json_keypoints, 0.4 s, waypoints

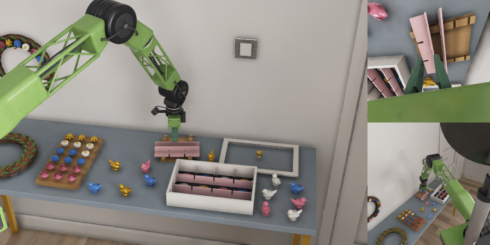R 996 86 85, 0 -1 -100, 69 72 -1, 24. Base. Camera -164 -1198 1339, 57 60 -56, 72 -69 -2
{"arm": {"points": [996.0, 86.2, 205.2, 980.4, 69.6, 85.4, 1010.8, 101.5, 85.1]}, "base": [0.0, 0.0, 0.000]}

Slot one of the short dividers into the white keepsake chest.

{"arm": {"points": [997.0, 96.7, 198.6, 981.6, 81.0, 78.6, 1013.0, 111.9, 78.6]}, "base": [0.2, -0.2, 0.000]}
